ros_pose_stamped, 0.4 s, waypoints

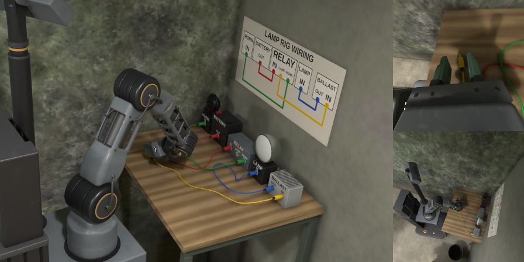R 408 260 55, -10 85 -51, 99 12 1, 36. Base. Camera -416 -1026 951, 54 69 -47, 81 -57 10
pose: {position: {x: 0.4082, y: 0.2600, z: 0.0546}, orientation: {x: -0.573, y: -0.654, z: -0.330, w: 0.367}}
gripper: {position: 0.0361}
base: {forward: 0.0000, left: 0.0000, turn_left: 0.000}

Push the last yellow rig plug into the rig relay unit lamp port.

pose: {position: {x: 0.4091, y: 0.2709, z: 0.0319}, orientation: {x: -0.568, y: -0.655, z: -0.326, w: 0.377}}
